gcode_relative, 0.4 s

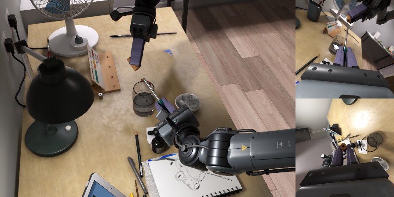R 408 -101 209, 49 60 -63, -34 -53 -77, 16. L 389 32 143, -9 -97 -21, -92 0 40, 12. Base. Camera 690 576 799, -30 -64 -71, -90 44 -1

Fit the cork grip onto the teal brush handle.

T1 G91 G1 X-29.5 Y24.3 Z25.4 A-9.5 B-17.7 C20.0 S0.2
T2 G91 G1 X-42.2 Y11.8 Z-2.2 A-10.6 B-8.3 C12.2 S0.3
